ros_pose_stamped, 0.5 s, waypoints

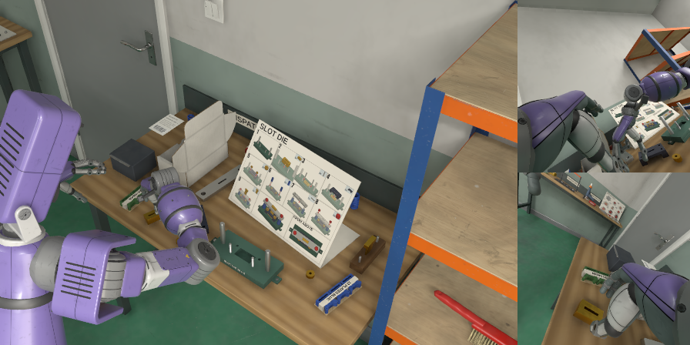R 581 -39 75, 4 4 -100, 68 73 6, 51, tips 15 14 124, 24 80 125, 6 80 125, -10 40 66. L 484 94 214, 39 -68 -62, -42 47 -78, 96, tips 15 12 123, 21 -106 124, 4 -106 125, -13 -107 122. Base. Camera -592 -732 1398, 71 20 -67, 27 -96 -1
right_pose: {position: {x: 0.5812, y: -0.0392, z: 0.0753}, orientation: {x: 0.364, y: 0.931, z: 0.028, w: 0.011}}
right_gripper: {position: 0.0510}
right_thumb: {thumb_x: 0.0151, thumb_y: 0.0141, thumb_z: 0.1242}
right_index: {index_x: 0.0236, index_y: 0.0800, index_z: 0.1250}
right_middle: {middle_x: 0.0060, middle_y: 0.0802, middle_z: 0.1251}
right_ring: {ring_x: -0.0100, ring_y: 0.0403, ring_z: 0.0661}
left_pose: {position: {x: 0.4843, y: 0.0941, z: 0.2138}, orientation: {x: -0.287, y: 0.854, z: -0.426, w: 0.085}}
left_gripper: {position: 0.0960}
left_thumb: {thumb_x: 0.0151, thumb_y: 0.0120, thumb_z: 0.1231}
left_index: {index_x: 0.0211, index_y: -0.1057, index_z: 0.1242}
left_middle: {middle_x: 0.0040, middle_y: -0.1062, middle_z: 0.1253}
left_ring: {ring_x: -0.0125, ring_y: -0.1069, ring_z: 0.1216}
base: {forward: 0.0000, left: 0.0000, turn_left: 0.000}

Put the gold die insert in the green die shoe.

right_pose: {position: {x: 0.5883, y: -0.0316, z: 0.0542}, orientation: {x: 0.340, y: 0.940, z: -0.001, w: 0.001}}
right_gripper: {position: 0.0513}
right_thumb: {thumb_x: 0.0151, thumb_y: 0.0146, thumb_z: 0.1242}
right_index: {index_x: 0.0237, index_y: 0.0793, index_z: 0.1251}
right_middle: {middle_x: 0.0060, middle_y: 0.0796, middle_z: 0.1252}
right_ring: {ring_x: -0.0103, ring_y: 0.0403, ring_z: 0.0664}
left_pose: {position: {x: 0.4840, y: 0.0941, z: 0.2139}, orientation: {x: -0.287, y: 0.854, z: -0.426, w: 0.085}}
